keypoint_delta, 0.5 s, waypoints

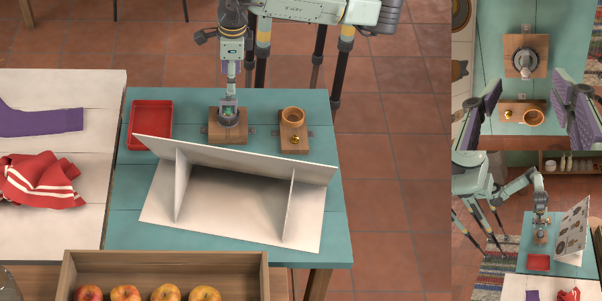R 27 1038 1089, 0 100 0, 0 0 100, 60. Camera 1225, 1 77 64, 100 -1 0

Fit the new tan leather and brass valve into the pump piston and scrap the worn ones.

R497522499499500532500500466
